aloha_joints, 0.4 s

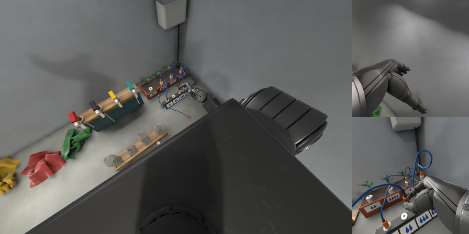R joints -12 21 7 88 58 -18 23, 493 -329 139, 56 57 -60, 75 -65 7, 2, tips 12 29 104, 13 50 106, 6 38 53, -8 36 47, -18 35 43. L joints 47 94 -6 143 61 -68 138, 434 281 710, 77 -56 -31, -60 -80 -3, 81, tips 13 10 103, 18 -89 104, 3 -89 105, -11 -90 102, -24 -88 86. Torso joints 915. Base. Head -34 66. Camera 101 -33 782, 34 -23 -91, -56 -83 0
[0.819, 1.649, -0.104, 2.495, 1.061, -1.182, 2.417, 1.00, 0.013, 0.010, 0.103, 0.018, -0.089, 0.104, 0.003, -0.089, 0.105, -0.011, -0.090, 0.102, -0.024, -0.088, 0.086, -0.206, 0.372, 0.124, 1.533, 1.013, -0.321, 0.404, 0.03, 0.012, 0.029, 0.104, 0.013, 0.050, 0.106, 0.006, 0.038, 0.053, -0.008, 0.036, 0.047, -0.018, 0.035, 0.043, 0.915, 0.000, 0.000, 0.000, -0.593, 1.148]

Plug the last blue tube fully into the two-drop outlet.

[0.818, 1.646, -0.102, 2.496, 1.061, -1.184, 2.416, 1.00, 0.013, 0.010, 0.103, 0.018, -0.089, 0.104, 0.003, -0.089, 0.105, -0.011, -0.090, 0.102, -0.024, -0.088, 0.086, -0.077, 0.189, 0.125, 1.297, 0.877, -0.150, 0.421, 0.00, 0.015, 0.044, 0.099, 0.015, 0.035, 0.100, 0.006, 0.038, 0.053, -0.009, 0.036, 0.047, -0.018, 0.035, 0.042, 0.916, 0.000, 0.000, 0.000, -0.593, 1.147]
